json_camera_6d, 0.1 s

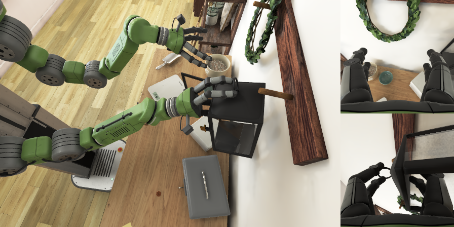R 159 -46 433, 89 -16 -42, 45 43 78, 51, tips 18 -36 147, 18 31 146, -18 35 145, -18 -37 147. L 129 -251 638, 95 14 27, 0 89 -46, 126, tips 18 74 147, 18 -74 147, -18 -74 147, -18 74 147. Camera 874, -4 -46 -89
{"right": {"position": [0.159, -0.046, 0.433], "rotation": [-0.056, 0.889, -0.455, 0.450, 0.429, 0.783], "gripper": 0.051, "thumb": [0.018, -0.036, 0.147], "index": [0.018, 0.031, 0.146], "middle": [-0.018, 0.035, 0.145], "ring": [-0.018, -0.037, 0.147]}, "left": {"position": [0.129, -0.251, 0.638], "rotation": [0.302, -0.444, -0.844, 0.005, 0.886, -0.464], "gripper": 0.126, "thumb": [0.018, 0.074, 0.147], "index": [0.018, -0.074, 0.147], "middle": [-0.018, -0.074, 0.147], "ring": [-0.018, 0.074, 0.147]}}

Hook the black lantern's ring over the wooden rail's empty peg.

{"right": {"position": [0.160, -0.046, 0.430], "rotation": [-0.052, 0.890, -0.453, 0.455, 0.424, 0.783], "gripper": 0.049, "thumb": [0.018, -0.036, 0.147], "index": [0.018, 0.029, 0.146], "middle": [-0.018, 0.029, 0.145], "ring": [-0.018, -0.036, 0.146]}, "left": {"position": [0.128, -0.251, 0.637], "rotation": [0.301, -0.444, -0.844, 0.005, 0.885, -0.465], "gripper": 0.126, "thumb": [0.018, 0.074, 0.147], "index": [0.018, -0.074, 0.147], "middle": [-0.018, -0.074, 0.147], "ring": [-0.018, 0.074, 0.147]}}
